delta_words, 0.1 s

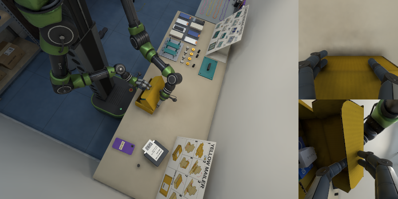R 62 889 416, 86 -8 -50, -7 -100 3, 14, tips 0 -1 141, 12 30 148, -12 30 147. L 171 978 370, 0 100 1, -58 1 -81, 100, tips 0 58 146, 12 -58 147, -12 -59 146. Base. Camera 1887, 7 93 36, 100 -8 0

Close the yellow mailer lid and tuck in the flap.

R left 5 down 9 away 3 tipaway 5 tipleft 9 open 33t500470504i500509499m500510499 L left 2 up 5 tipaway 0 open 2t500502499i500500500m500501501 B500500500
